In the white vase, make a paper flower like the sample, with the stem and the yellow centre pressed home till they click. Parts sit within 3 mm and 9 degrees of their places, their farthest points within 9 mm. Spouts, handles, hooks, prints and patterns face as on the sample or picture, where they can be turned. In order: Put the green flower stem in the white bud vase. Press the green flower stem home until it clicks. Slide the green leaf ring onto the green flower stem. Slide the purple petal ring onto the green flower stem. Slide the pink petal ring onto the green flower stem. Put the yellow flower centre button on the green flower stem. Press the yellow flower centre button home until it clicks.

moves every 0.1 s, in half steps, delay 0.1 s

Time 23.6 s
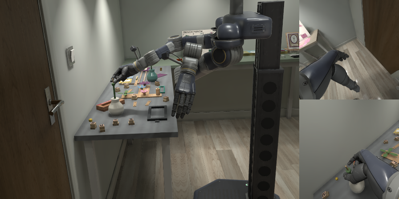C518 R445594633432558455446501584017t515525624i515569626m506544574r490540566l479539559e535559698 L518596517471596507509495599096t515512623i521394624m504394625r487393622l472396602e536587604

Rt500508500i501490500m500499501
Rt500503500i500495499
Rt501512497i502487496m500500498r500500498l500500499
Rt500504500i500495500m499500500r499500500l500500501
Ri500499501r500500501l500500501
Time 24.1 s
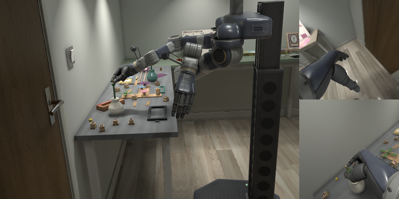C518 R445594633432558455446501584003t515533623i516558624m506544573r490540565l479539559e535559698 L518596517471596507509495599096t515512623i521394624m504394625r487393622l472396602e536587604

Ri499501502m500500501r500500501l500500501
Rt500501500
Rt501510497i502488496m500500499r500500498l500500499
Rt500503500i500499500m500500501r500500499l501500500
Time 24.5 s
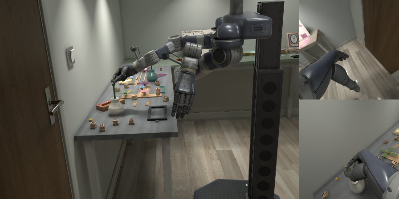C518 R445594633432558455446501584000t515536624i516556625m506544574r490540566l478539560e535559698 L518596517471596507509495599096t515512623i521394624m504394625r487393622l472396602e536587604

Rt500505499i501495498m500500499l501500499
Rt500508497i501492497m500500497r500500497l501500497
R502500498t501508497
R502504498t501506498i501493498m500500497r500500497
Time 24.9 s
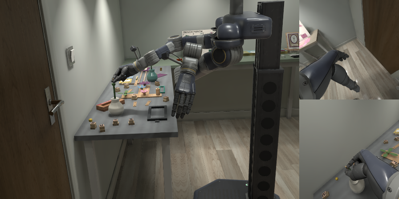C518 R445594633432558455446501584000t515538623i516554624m506544572r490540563l479539557e535559698 L518596517471596507509495599096t515512623i521394624m504394625r487393622l472396602e536587604

R502508500m500500497r500500497l501500498
R502510500m500500497l501501498
R502514500t500505498i501495498m500500497r500500497l500500498
R502516498t499504499i501496499m500500497r500500497l500500498
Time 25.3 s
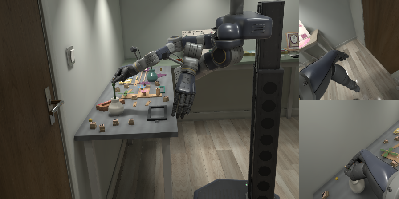C518 R445595633431557455446501584000t517537623i517553624m506544568r490540560l479540555e535560698 L518595517471596507509495599096t515512623i521394624m504394625r487393622l472396602e536587604

R502520500t498503499i500498499m500500497r500501498l500501498
R500520500t498505498i500497499
Ri500498499m500501498l500501499
Rt498507498i500497499r499501499l500501499
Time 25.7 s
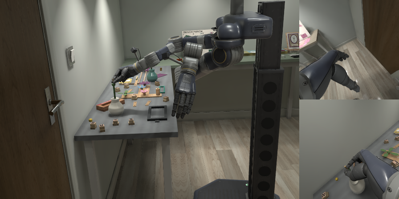C518 R444596634431557455446501584000t517536623i517553624m506545565r490541558l479541552e535561698 L518596517471596507509495599096t515512623i521394624m504394625r487393622l472396602e536587604

Rt498510497i500494498
Rt498512496i500492497m500500499r500501499l500501499
R502510498t499506499i500496499
R504498498t501500500i501500500m500500501r500500501l500499500
R504492496t501499500m500500501r500499501
Rt500499500
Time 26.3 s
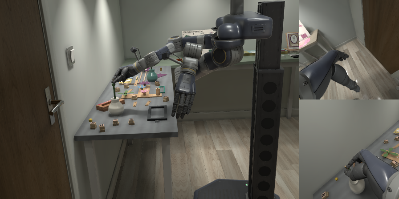C518 R445595634432558455446501584000t517536624i517554625m506545565r490541558l478541552e535560698 L518596517471596507509496599096t515512623i521394624m504394625r487393622l472396602e536587604

hold
hold
Ri500498499
R502496498t500497500i499501499
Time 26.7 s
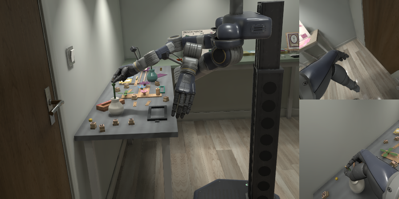C518 R445595633432558455446501584000t517536624i517555625m506545565r490541558l478540552e535559698 L518596517471596507509496599096t515512623i521394624m504394625r487393622l472396602e536587604

R502484498t499491500i498512499m500499503r500500502l501499503
R502468500t499490501i498515500m500498504r500500504
R505452510i498513501m500500503
R506448524t499496500i499505501m500500502l500500502
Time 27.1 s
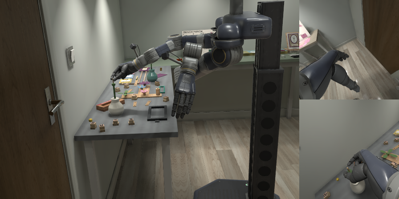C518 R445588634432558455446501584014t516527624i515569625m506543568r490541561l479539555e535556699 L518596517471596507509495599096t515512623i521394624m504394625r487393622l472396602e536587604

R511468553500498500500t499498500i500500501m500500502r500500502
R515494581502494498500m500500502r500500502l500500502
R516514595504492498500m500500502r500500502
R518524597504492498500m500500502r500500502l500500502
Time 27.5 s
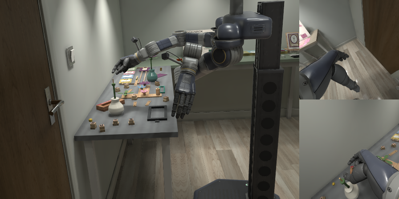C518 R447586650434559454443501582017t515525624i515569626m506544570r490541564l478539557e546553711 L518596517471596507509495599096t515512623i521394624m504394625r487393622l472396602e536587604

R518530593504490496500m500500502r500500502
R516532591504490496500m500500502l500500502
R514534591504490496500m500500502
R516538589504488496500m500500502l501500501
